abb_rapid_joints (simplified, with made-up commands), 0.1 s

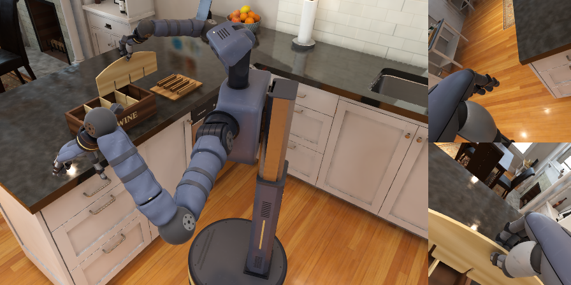R joints 116 46 -97 95 63 -83 69, 641 -271 1190, 19 -9 -98, 91 -36 20, 1, tips 16 44 123, 21 59 123, 5 59 126, -12 66 122, -28 68 109. L joints -15 83 65 110 90 -104 14, 369 487 1218, 0 0 -100, -100 0 0, 96, tips 15 12 123, 21 -106 124, 4 -106 125, -13 -107 122, -28 -104 102. Torso joints 698. Base. Camera -163 1043 1860, 22 -76 -62, -96 -28 1
T_ROB_R: MoveAbsJ [115.5,45.9,-96.9,94.7,62.6,-83.1,69.3], v10, fine, tool0;
T_ROB_R: g_MoveTo 0.6;
T_ROB_R: Set_thumb [16.2,43.6,123.2];
T_ROB_R: Set_index [21.1,59.5,123.5];
T_ROB_R: Set_middle [4.5,59.0,125.6];
T_ROB_R: Set_ring [-12.5,65.9,121.8];
T_ROB_R: Set_little [-27.9,67.7,109.2];
T_ROB_L: MoveAbsJ [-14.8,83.0,65.4,109.8,90.4,-104.1,13.8], v10, fine, tool0;
T_ROB_L: g_MoveTo 96.0;
T_ROB_L: Set_thumb [15.0,12.0,123.1];
T_ROB_L: Set_index [21.1,-105.6,124.2];
T_ROB_L: Set_middle [4.0,-106.2,125.3];
T_ROB_L: Set_ring [-12.6,-106.9,121.5];
T_ROB_L: Set_little [-28.2,-104.4,102.2];
Set_torso [697.5];
Set_base [0.0,0.0,0.0];

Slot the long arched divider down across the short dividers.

T_ROB_R: MoveAbsJ [115.3,37.9,-97.1,91.3,62.9,-84.8,73.6], v400, fine, tool0;
T_ROB_R: g_MoveTo 0.2;
T_ROB_R: Set_thumb [18.1,64.2,113.4];
T_ROB_R: Set_index [20.5,48.4,119.1];
T_ROB_R: Set_middle [4.8,51.5,122.2];
T_ROB_R: Set_ring [-12.5,65.8,121.8];
T_ROB_R: Set_little [-27.8,67.9,109.2];
T_ROB_L: MoveAbsJ [-14.8,83.0,65.5,109.8,90.5,-104.1,13.8], v10, fine, tool0;
